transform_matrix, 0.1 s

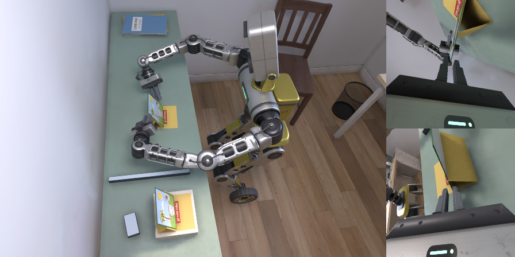R 515 -164 47, -30 75 -59, 86 -5 -50, 12. L 571 18 128, -18 -96 -22, 86 -5 -51, 13. Base. Camera 506 768 1142, -12 -54 -83, -99 13 6
right matrix: 0.405 0.863 -0.301 0.515 0.660 -0.048 0.750 -0.164 0.633 -0.502 -0.589 0.047; gripper: 0.012
left matrix: -0.477 0.860 -0.184 0.571 0.284 -0.048 -0.958 0.018 -0.832 -0.509 -0.221 0.128; gripper: 0.013
base: 0.000 0.000 0.000

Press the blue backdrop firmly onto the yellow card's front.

right matrix: 0.404 0.864 -0.301 0.519 0.661 -0.049 0.748 -0.188 0.632 -0.502 -0.591 0.060
left matrix: -0.477 0.859 -0.186 0.575 0.284 -0.050 -0.957 0.039 -0.832 -0.510 -0.221 0.140
